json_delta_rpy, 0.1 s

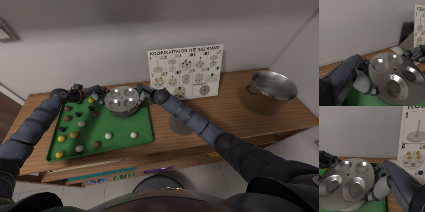R 579 92 73, 4 64 -77, 100 -6 0, 51, tips 14 2 124, 15 92 125, 6 44 73, -10 40 64, -21 40 58. L 591 260 72, -5 -64 -77, -100 7 0, 50, tips 14 -3 125, 15 -92 126, 6 -44 73, -10 -40 64, -21 -40 58. Base. Head -3 55. Camera 123 -4 641, 57 -3 -82, -6 -100 0

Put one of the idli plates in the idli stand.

{"right": {"position": {"x": 0.5, "y": -0.4, "z": 0.0}}}
